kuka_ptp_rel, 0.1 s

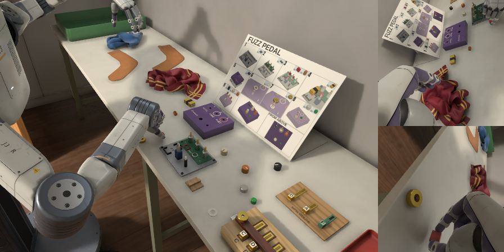R joints 55 43 -70 107 75 -47 -59, 524 -55 28, 49 12 -86, -25 97 -1, 5, tips 16 33 124, 16 61 125, 7 45 63, -10 42 57, -22 42 51. L joints 49 83 -25 108 106 -80 -20, 459 380 262, 0 0 -100, -71 71 0, 96, tips 15 12 123, 21 -106 124, 4 -106 125, -13 -107 122, -28 -104 102. Torso joints 642. Base. Camera 427 -817 627, 20 78 -60, 97 -24 1

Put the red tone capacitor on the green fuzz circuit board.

R: PTP_REL {A1 -1.63, A2 0.64, A3 -0.02, A4 0.72, A5 -2.69, A6 2.67, A7 -0.42}
R: GRIP(0.0)
R: SET_ring({ring_x 0.3, ring_y 0.9, ring_z -0.8})
L: PTP_REL {A1 0.00, A2 0.03, A3 0.01, A4 0.07, A5 0.01, A6 0.02, A7 0.04}
